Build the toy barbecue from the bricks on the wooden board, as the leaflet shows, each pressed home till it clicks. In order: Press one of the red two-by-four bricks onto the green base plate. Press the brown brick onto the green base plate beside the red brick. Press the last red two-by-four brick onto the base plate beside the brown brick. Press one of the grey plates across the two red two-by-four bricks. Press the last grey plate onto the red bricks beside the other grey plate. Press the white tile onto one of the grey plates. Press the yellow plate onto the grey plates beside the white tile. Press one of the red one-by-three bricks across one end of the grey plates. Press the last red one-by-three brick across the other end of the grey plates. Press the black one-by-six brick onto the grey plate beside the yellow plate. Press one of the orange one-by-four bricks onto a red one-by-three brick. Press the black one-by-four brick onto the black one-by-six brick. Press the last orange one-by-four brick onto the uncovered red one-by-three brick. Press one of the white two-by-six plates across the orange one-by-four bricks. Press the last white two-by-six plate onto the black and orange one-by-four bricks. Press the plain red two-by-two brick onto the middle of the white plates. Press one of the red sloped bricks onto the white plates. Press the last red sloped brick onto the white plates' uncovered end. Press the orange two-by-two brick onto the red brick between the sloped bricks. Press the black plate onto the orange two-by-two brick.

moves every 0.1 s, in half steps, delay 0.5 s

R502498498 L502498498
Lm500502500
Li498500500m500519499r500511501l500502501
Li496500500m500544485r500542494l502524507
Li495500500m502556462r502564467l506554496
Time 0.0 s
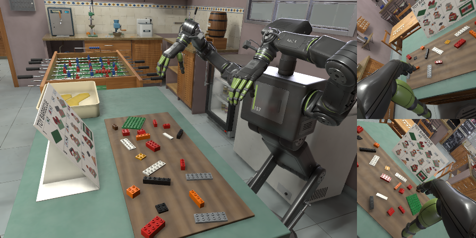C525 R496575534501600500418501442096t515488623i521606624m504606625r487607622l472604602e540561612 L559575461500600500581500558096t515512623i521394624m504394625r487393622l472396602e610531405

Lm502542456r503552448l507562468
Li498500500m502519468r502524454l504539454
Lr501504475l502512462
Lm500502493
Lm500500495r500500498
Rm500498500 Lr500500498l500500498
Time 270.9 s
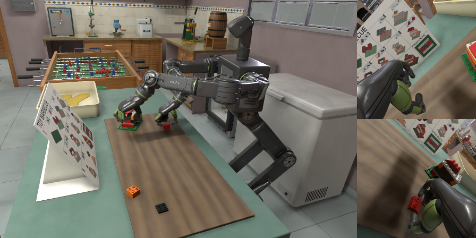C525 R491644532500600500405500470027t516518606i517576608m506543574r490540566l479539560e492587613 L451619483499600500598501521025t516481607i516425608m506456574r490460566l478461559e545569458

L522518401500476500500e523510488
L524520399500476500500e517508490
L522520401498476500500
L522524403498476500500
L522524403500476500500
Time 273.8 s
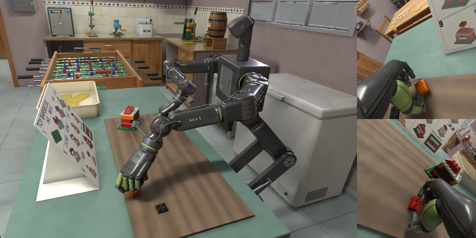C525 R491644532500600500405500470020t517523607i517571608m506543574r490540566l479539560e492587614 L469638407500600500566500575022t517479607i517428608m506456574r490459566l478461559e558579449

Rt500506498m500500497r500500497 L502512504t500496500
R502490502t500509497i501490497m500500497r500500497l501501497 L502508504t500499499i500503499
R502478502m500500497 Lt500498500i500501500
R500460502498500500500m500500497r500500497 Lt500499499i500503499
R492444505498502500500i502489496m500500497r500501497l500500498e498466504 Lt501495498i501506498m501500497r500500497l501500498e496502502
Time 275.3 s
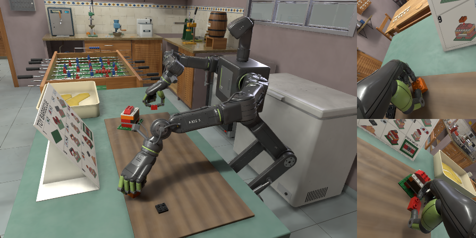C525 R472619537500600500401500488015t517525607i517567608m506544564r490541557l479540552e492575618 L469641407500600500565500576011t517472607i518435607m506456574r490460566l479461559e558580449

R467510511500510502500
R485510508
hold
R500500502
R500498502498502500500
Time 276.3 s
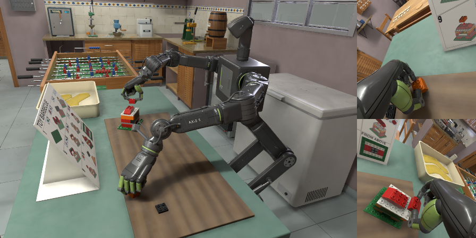C525 R446617544500600500401500514015t517526606i518567609m506545563r490543556l478542551e492573616 L469641407500600500565500576011t517472607i517434607m506456574r490460566l479461559e558580449

hold
R500516502t501511496i503485492 Lt500495500i500505501
R500532502500500502500t501512496i503484492 Li500505500
R500528500t501514495i503483491 Li501506500
R500512496 Lt500498498i500502498
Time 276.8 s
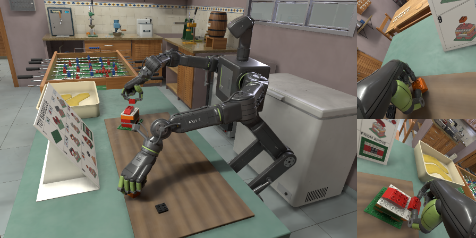C525 R447617544500600500401500515015t517526606i518567609m506545563r490543556l478542551e492574615 L469641407500600500565500576012t517472607i517434608m506456574r490460566l479461559e558580449

R498506498 Lt501493496i501506496m500500498r500500498l500499498
R498506500 Lt501488493i502511493m500500497r500500497l501500497
R498504504 Lt501486494i502512494m500500497l501500497
R498506504 L500496502t502485494i503513494m500500497r500500497l501500497
R498510502 L500488502t502485493m500500497r500500497
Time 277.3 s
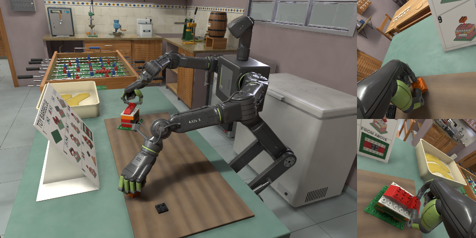C525 R446622544499600500401499515015t517525607i519566609m506545563r490543556l478542551e492576615 L469641407500600500565500576008t517470607i518438608m506456574r490460566l479461559e558580449

R500514502 L500474502t501487494i502512494m500500497l500500498
R500520502e499506494 L500454502t501492496i500509496m500500497r500500497l500500498
R500524504e500506496 L500444504t501494497i500507497m500500497l500500498
R500520504 L500462504m500500497r500499497l500499498
R500518504 L500488502m500500497l500499498
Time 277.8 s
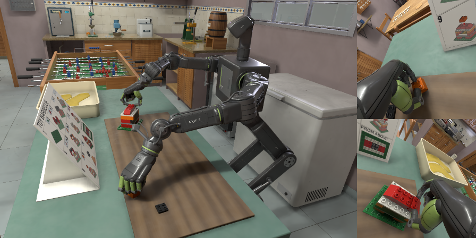C525 R445624543499600500401499515015t518525607i519566608m506545563r490543556l478542551e492577615 L469641407500600500565500576007t517469607i519438608m506456570r490460562l479461556e558580449

R500508502 Lt501493497r500499498
R502500504 Lm500499498l500499499
R502500504
R502500504 Lr499499499l500499499
hold
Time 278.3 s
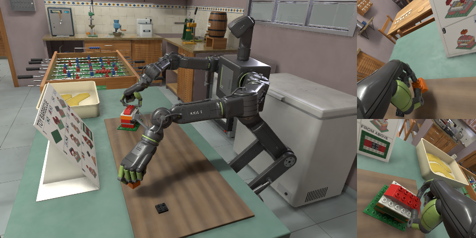C525 R445625543498600499401499515016t518525606i519567608m506545563r490543556l478542551e492578615 L470631407500600500565500576007t517469607i518438608m506456565r490459558l479460553e559577449

hold
Rt501511496i501487494 L500492520500504500500
Rt500504499i500495498 L496484541500508500500t501494497i500505497r500499499
R502498504t500499500i500501500 L490478563500514500500i500505498
R502496504t500496500i500503500 L486474580500518500500t501495497
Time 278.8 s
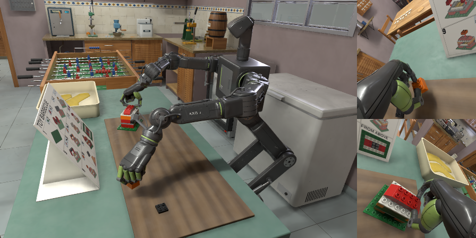C525 R445625543499600500401499515016t518525607i520567608m506545563r490543556l478542551e492577615 L469632407500600500565500576008t517469607i518438608m506455563r490458556l478459551e559576449

R502488504t499494501i500505500 L482468600500522500500
R503476506t497490501i498510499m500499505r500498504l500498504 L480464617500524500500t501494497
R510464515t498494500m500498507r500499503l500499503 L480462621500526500500i501506497e489478509
R517462530498496500500t499498499i497505499m500499509r500498507l501498506 L480466621502526500500t501493497i501507497
R532474559500492500500m500500506r500499504 L480468621502526500500t502492496i502508496
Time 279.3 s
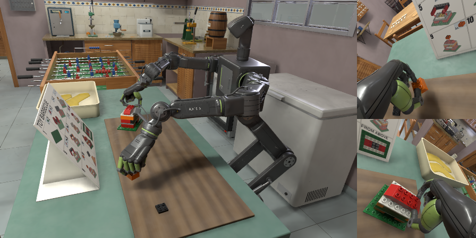C525 R445625543499600500401499515017t518525607i519568608m506545563r490543556l478542551e492577615 L467629417500600500571500571008t517469607i518438608m506455563r490457556l478458551e561575448

R545488584500490500500i499499500m500501504r500500504l500500503e498488597 L479468623500528500500
R552506595500490498500r500500502l500500502 L479472623500528500500
R552518597500490498500r500500502l500500502 L479474623500526500500
R547528588502488498500m500500501 L478478621502526500500t500494498i500506497e453482533
R544530578502490498500r500500502 L478480621502528500500t500496498i500504497e454480537
